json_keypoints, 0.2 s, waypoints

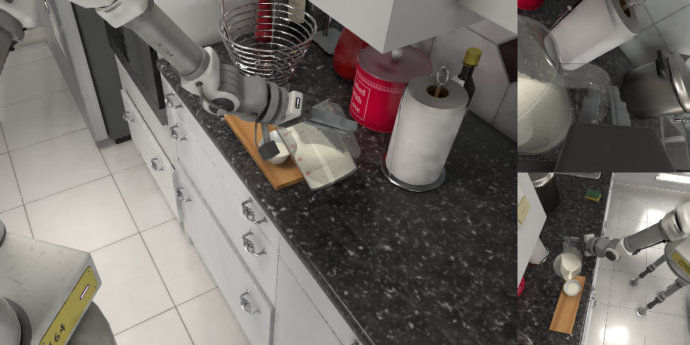R 390 535 1103, 81 40 -43, 58 -41 71, 10. Camera 415 -150 1649, -19 68 -71, 96 27 1
{"arm": {"points": [292.1, 487.6, 1154.3, 381.0, 541.3, 1092.4, 398.0, 529.1, 1113.3]}}

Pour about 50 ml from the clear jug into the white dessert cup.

{"arm": {"points": [291.0, 488.5, 1154.7, 383.0, 539.8, 1096.3, 394.5, 531.5, 1110.6]}}
